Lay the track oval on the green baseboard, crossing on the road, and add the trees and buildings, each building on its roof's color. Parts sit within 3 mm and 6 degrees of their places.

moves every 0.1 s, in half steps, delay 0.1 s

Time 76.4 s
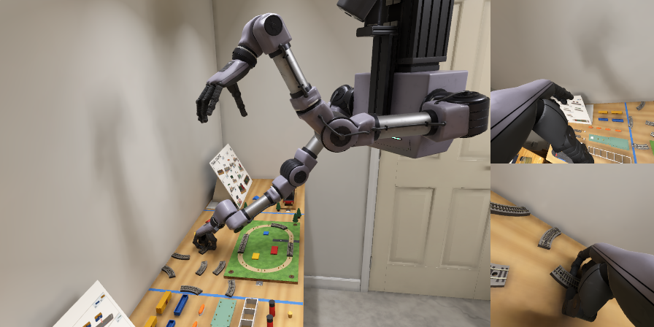C518 R447689537499600500408499540011t516527608i522562609m505544569r489540560l473538555e544608540 L484533450500600500591500541096t515512623i526395624m505394625r484394622l460398603e557548449

hold
R504502501
R502498500m500501498r500501499l500501499
R502490500
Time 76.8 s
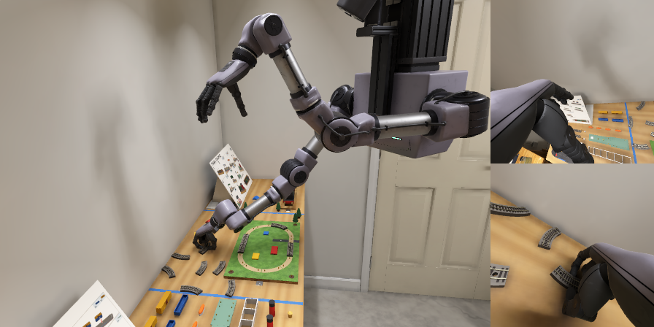C518 R447689537499600500408499540011t515527608i522562609m505544566r488541558l473538553e544608540 L484533450500600500591500541096t515512623i526395624m505394625r484394622l460398603e557548449

R503480503500498500500
R516472512500484500500
R535472525500468500500
R553478535500452500500
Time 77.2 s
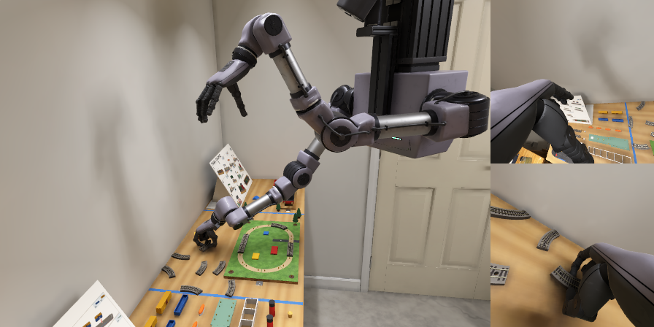C518 R449685538499600500406499535011t515527608i522562609m505545564r488542557l472539553e549613543 L484533450500600500591500541096t515512623i526395624m505394625r484394622l460398603e557548449

R561482537500442500500
R565486540500436500500
R566490542499436498500
R564490542499438498500
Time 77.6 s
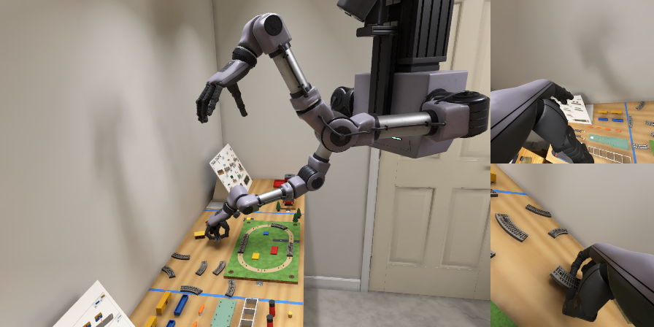C518 R462682546499600501400499495011t515527608i522562609m505545564r488542557l472539553e566622561 L484533450500600500591500541096t515512623i526395624m505394625r484394622l460398603e557548449

R564492542498436500500
R567494540498436500500
R566494542498436500500
R564496544499436498500
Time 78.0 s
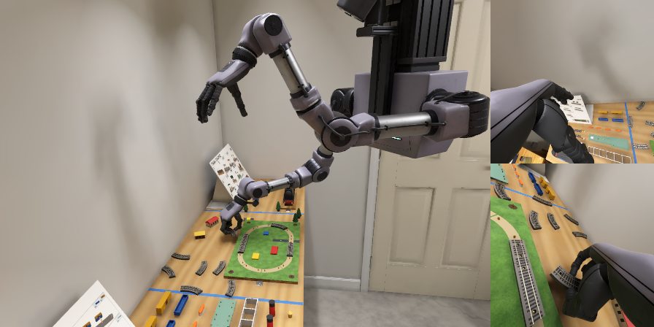C518 R476680554499600500414499450011t515527608i522562609m505545564r488542557l472539553e576620584 L484533450500600500591500541096t515512623i526395624m505394625r484394622l460398603e557548449

R564498544499438498500
R564500544499438498500
R566500544499438498500
R562502543497438497500
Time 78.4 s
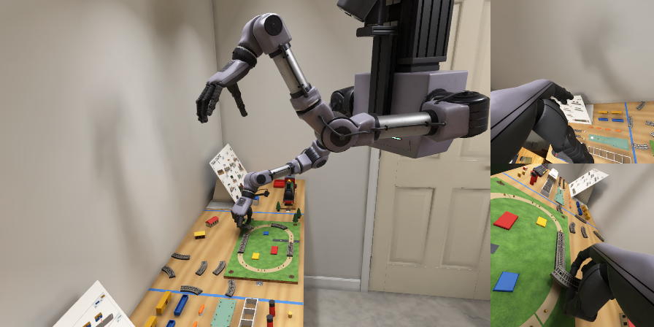C518 R491680563499600500447500415011t515527608i522562609m505545564r488542557l472539553e578610604 L484533450500600500591500541096t515512623i526395624m505394625r484394622l460398603e557548449

R562504543499440498500
R555506539499446498500
R546508533499456498500
R531510524500468498500
